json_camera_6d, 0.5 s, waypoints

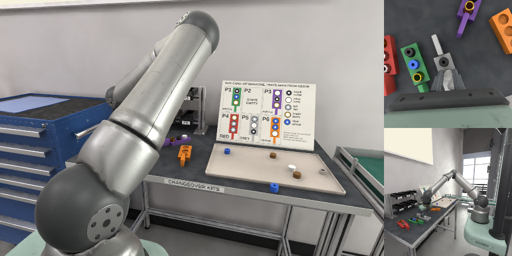R -219 76 803, 14 80 58, 88 17 -44, 22. Base. Camera 385, 1 -94 -35
{"arm": {"position": [-0.219, 0.076, 0.803], "rotation": [0.448, -0.575, 0.685, 0.883, 0.168, -0.438], "gripper": 0.022}, "base": [0.000, 0.000, 0.000]}

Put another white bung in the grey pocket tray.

{"arm": {"position": [-0.219, 0.075, 0.803], "rotation": [0.448, -0.575, 0.685, 0.884, 0.167, -0.437], "gripper": 0.035}, "base": [0.000, 0.000, 0.000]}
